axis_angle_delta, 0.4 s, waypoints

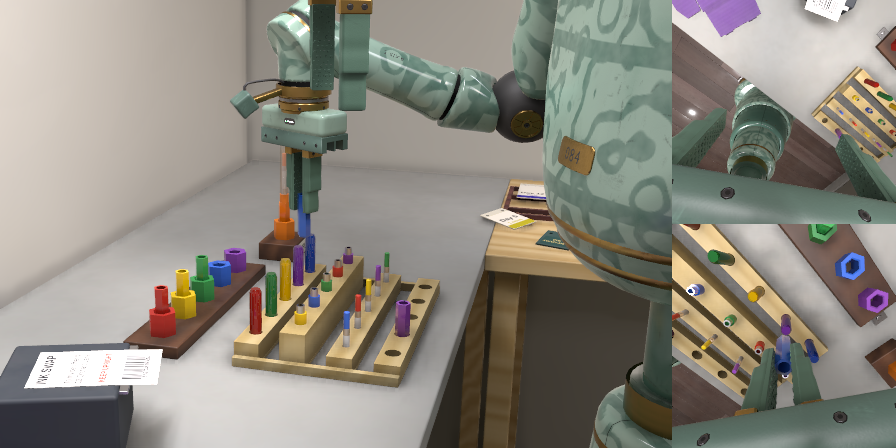R 305 -419 940, -1 0 -100, 56 -83 -1, 14. L 346 -42 1139, 0 0 -100, 0 -100 0, 110. Base. Camera 506 709 1238, -20 -94 -28, -98 21 2

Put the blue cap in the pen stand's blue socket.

right position: 9.2 -4.7 -2.1; rotation: -0.60 -0.80 0.00 0.4; gripper: 0.9
left position: 0.0 0.0 0.0
base: 0.0 0.0 0.0
